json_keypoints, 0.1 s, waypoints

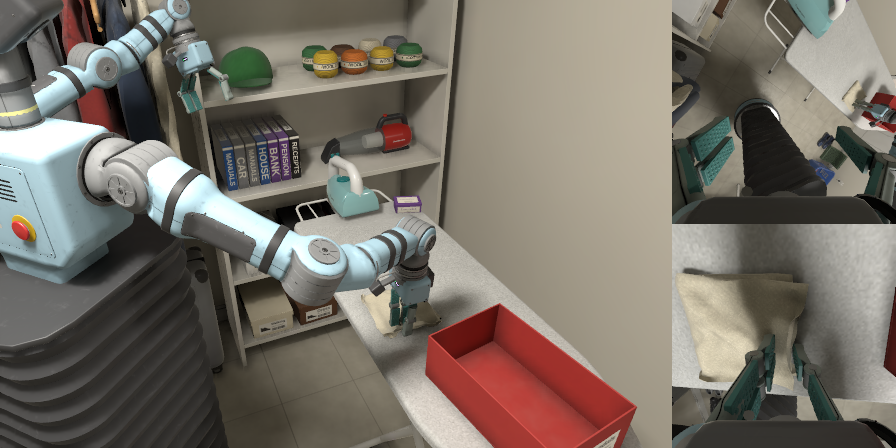R 301 -557 899, 8 7 -99, -72 -69 -11, 22. L 519 17 1236, -8 -34 -94, -12 -93 35, 120. Camera -480 -766 1624, 78 36 -52, 40 -92 -3
{"right": {"points": [291.0, -565.9, 1018.8, 315.8, -542.6, 901.7, 285.3, -571.9, 897.2]}, "left": {"points": [528.2, 58.4, 1348.4, 510.0, -47.8, 1260.8, 527.0, 82.1, 1211.5]}}

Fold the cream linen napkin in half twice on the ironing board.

{"right": {"points": [295.7, -563.3, 1017.3, 318.4, -541.3, 900.2, 293.5, -565.3, 896.1]}, "left": {"points": [529.5, 58.1, 1347.7, 511.6, -47.6, 1259.4, 528.6, 82.7, 1211.0]}}
